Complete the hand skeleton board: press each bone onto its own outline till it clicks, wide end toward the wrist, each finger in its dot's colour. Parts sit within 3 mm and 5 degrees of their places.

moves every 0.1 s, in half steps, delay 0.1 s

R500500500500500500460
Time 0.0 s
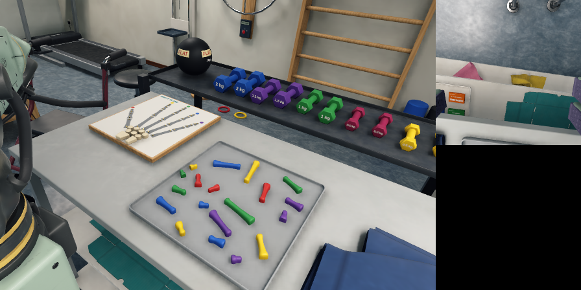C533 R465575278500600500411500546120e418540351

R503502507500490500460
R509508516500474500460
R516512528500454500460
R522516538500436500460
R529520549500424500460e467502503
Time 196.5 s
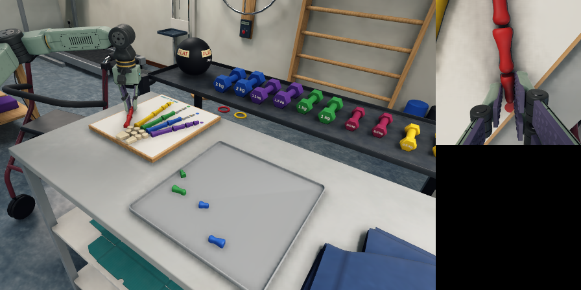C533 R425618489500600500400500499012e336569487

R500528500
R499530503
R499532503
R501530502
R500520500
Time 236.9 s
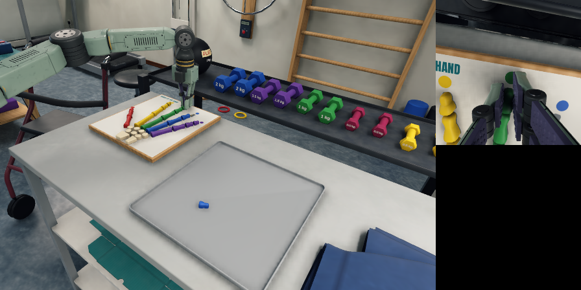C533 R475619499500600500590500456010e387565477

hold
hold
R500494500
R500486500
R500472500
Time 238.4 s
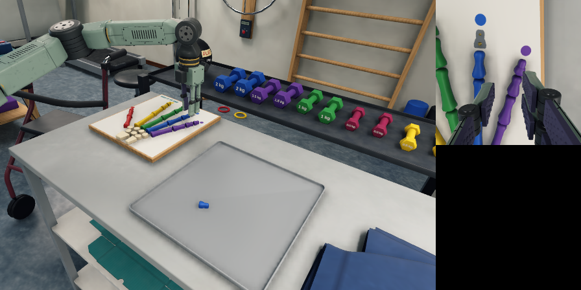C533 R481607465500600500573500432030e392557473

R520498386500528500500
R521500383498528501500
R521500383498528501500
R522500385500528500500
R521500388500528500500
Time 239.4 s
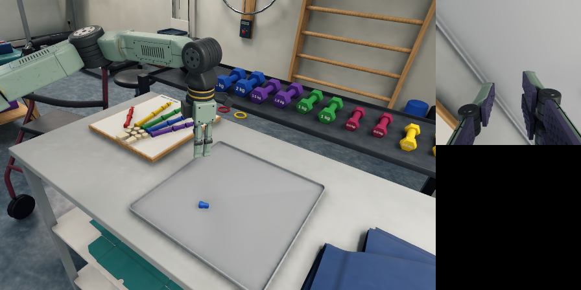C533 R493607405500600500532500405030e416557451

R520514392500526500500
R519516404500528500500
R516518418500526500500
R511520437499522498500
R507518458499516498500
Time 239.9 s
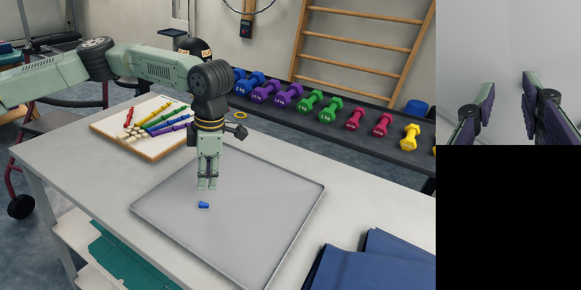C533 R498611379499600501507501400030e427559433

R504514479499510498500
R503508492500506500500
hold
hold
hold
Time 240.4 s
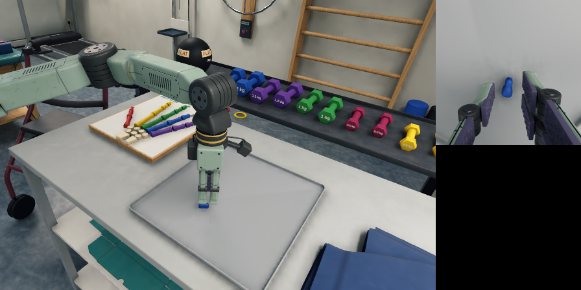C533 R499614373500600501498501400030e429561429

R501516502499498498500
R502532499
R502538499
R499532498
R500522500
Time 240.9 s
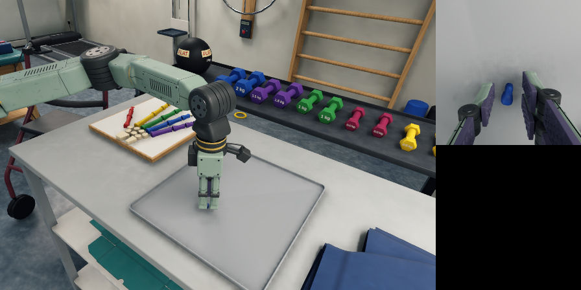C533 R500619373500600500499500400030e430563430

R500512500
R500506500
hold
hold
R500500500500500500470
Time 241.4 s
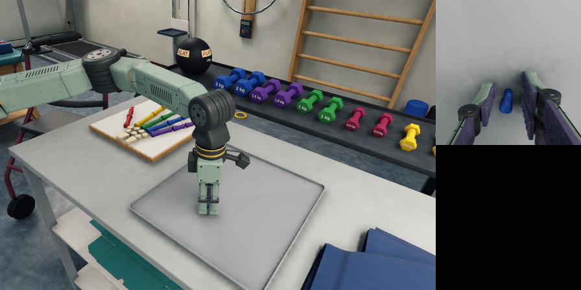C533 R500623372500600500499500400030e430565430

hold
hold
hold
hold
hold
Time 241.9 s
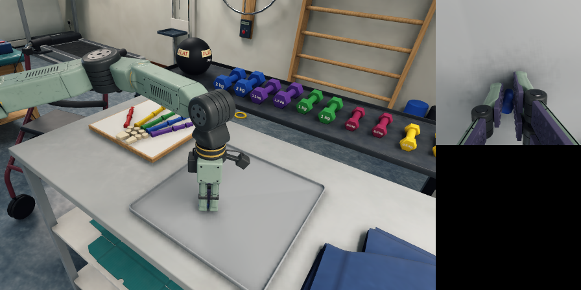C533 R500623372500600500499500400010e430565430

hold
hold
R500498500
R500488500
R500476500
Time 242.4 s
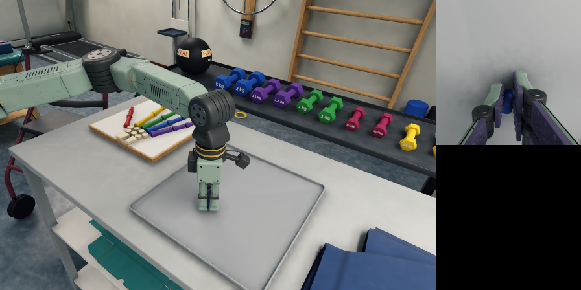C533 R500622372500600500499500400009e430565430

R500462500
R500456500
R500462500
R500476500
R500490500
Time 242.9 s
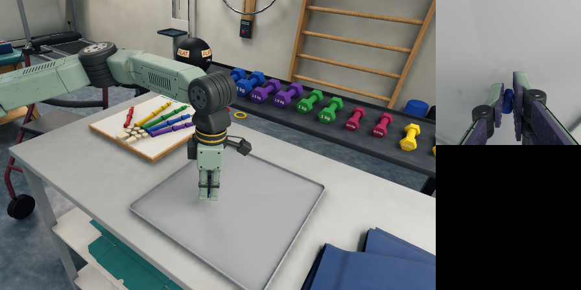C533 R499613373500600500499500400009e429561429

R500496500
hold
hold
R499492518500494500500
R495482541500488500500
R491478568498480501500
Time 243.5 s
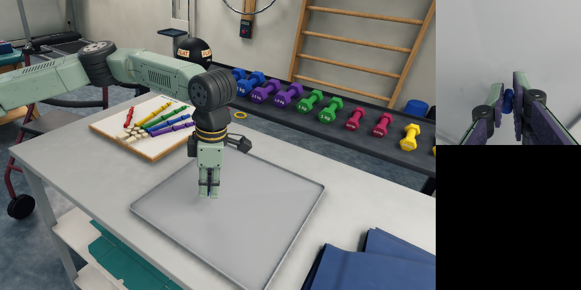C533 R499612373500600500500500400009e429560429

R487484590498474501500
R486488612499470503500e462498572
R484488628501470502500
R482492631501472502500
R482494629500472500500
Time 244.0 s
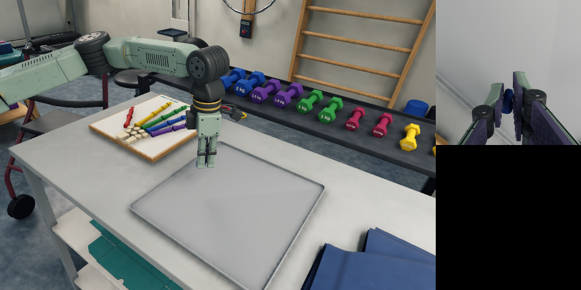C533 R496608398500600499523500403009e420558446

R482496631500472500500
R483498632501472502500
R483500632501470502500
R482502631502470499500
R483504632502470499500
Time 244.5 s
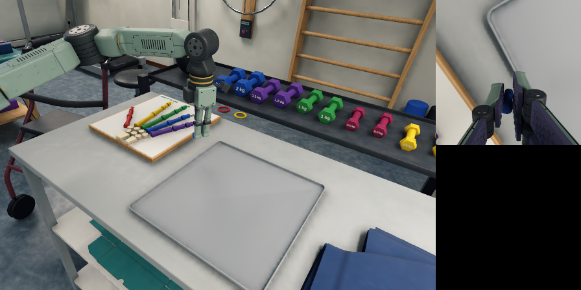C533 R491607432500600499547499412009e407557461

R484504630500472500500
R482508631501472502500
R482510631503472501500
R483514622502472499500
R485514601502472499500
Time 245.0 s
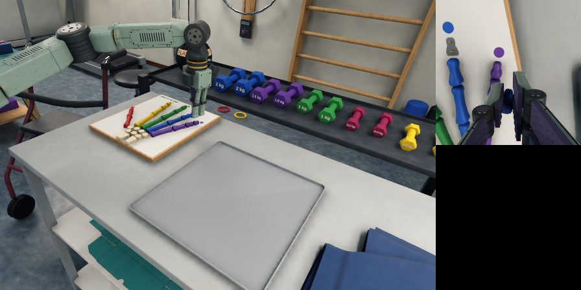C533 R486608467500600500568500427009e397559470

R490516580502476499500
R494516554500482500500
R497516534500488500500
R500510515502492499500
R500504504
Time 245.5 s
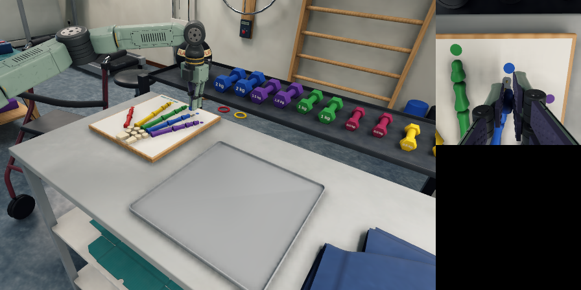C533 R484612486500600499581500441009e395562472

hold
hold
hold
R501508497
R501516497
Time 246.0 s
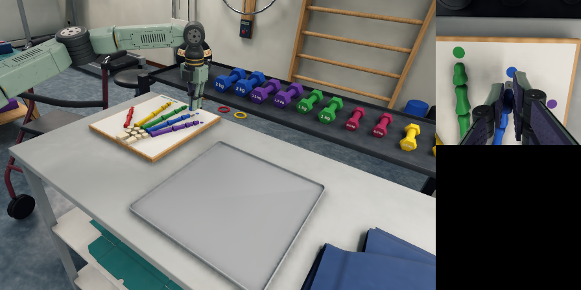C533 R484613486500600500582500443009e395562472

R500520500
R500518500
R500514500
R500512500
R500508500
